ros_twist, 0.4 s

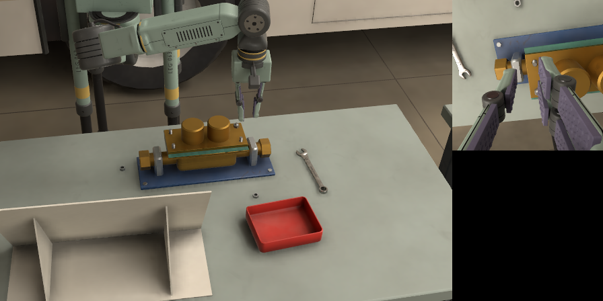R 582 346 208, 0 0 -100, 3 -100 0, 22. Base. Camera 1814 242 1130, -76 3 -65, 2 100 3

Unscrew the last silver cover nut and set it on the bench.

twist: {linear: {x: -0.125, y: -0.039, z: -0.022}, angular: {x: -0.01, y: 0.00, z: -1.37}}
gripper: {position: 0.022}
cmd_vel: {linear: {x: 0.000, y: 0.000}, angular: {z: 0.000}}
